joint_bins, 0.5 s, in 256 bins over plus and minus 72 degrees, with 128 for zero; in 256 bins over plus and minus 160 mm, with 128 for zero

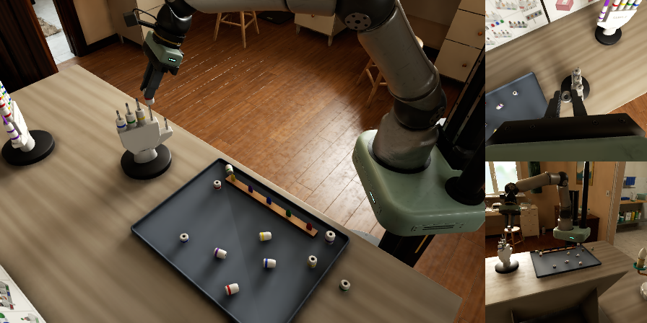R joints -26 37 -56 83 59 61 114, 691 -51 257, 46 19 -87, 39 -92 0, 20. Torso joints 527. Base. Camera 531 684 743, -6 -70 -71, -100 8 1

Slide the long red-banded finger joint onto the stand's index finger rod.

137 131 130 121 129 133 126 1 128 128 128 128
